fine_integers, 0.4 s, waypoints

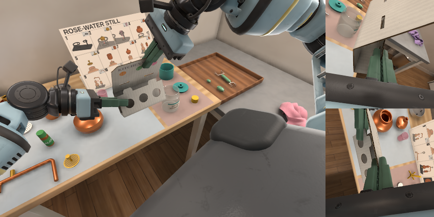R 472 -276 1105, 48 35 -81, 88 -16 45, 1. L 492 -197 1000, -31 -88 -36, -90 16 39, 2. Base. Head -43 46. Camera 169 -55 1322, 51 -47 -72, -68 -74 0
47246,-27624,110512,21296,19906,9495,106,49150,-19672,100030,14606,-13297,5218,153,0,0,0,-7449,8068

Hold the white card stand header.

47286,-27626,110509,21235,19860,9584,14,49307,-19670,100223,14683,-13056,4909,46,-7,7,0,-7445,8067
